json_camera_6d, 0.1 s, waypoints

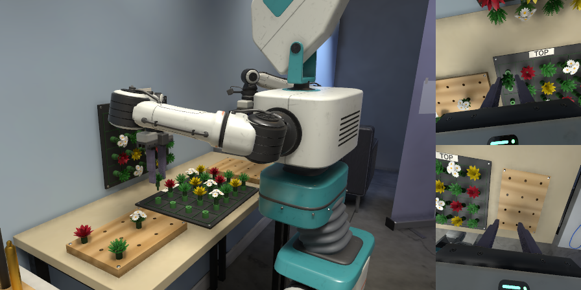R 127 -25 1349, -1 97 25, 52 -21 83, 53. L -207 112 1097, 0 97 25, 53 -21 82, 37. Base. Camera 489, 0 -97 -25
{"right": {"position": [0.127, -0.025, 1.349], "rotation": [-0.854, -0.138, 0.501, 0.520, -0.208, 0.829], "gripper": 0.053}, "left": {"position": [-0.207, 0.112, 1.097], "rotation": [-0.850, -0.131, 0.510, 0.527, -0.211, 0.823], "gripper": 0.037}, "base": [0.000, 0.000, 0.000]}

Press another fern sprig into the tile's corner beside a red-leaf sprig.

{"right": {"position": [0.127, -0.023, 1.348], "rotation": [-0.852, -0.132, 0.507, 0.524, -0.206, 0.826], "gripper": 0.053}, "left": {"position": [-0.207, 0.113, 1.096], "rotation": [-0.849, -0.137, 0.510, 0.528, -0.209, 0.823], "gripper": 0.035}, "base": [0.000, 0.000, 0.000]}
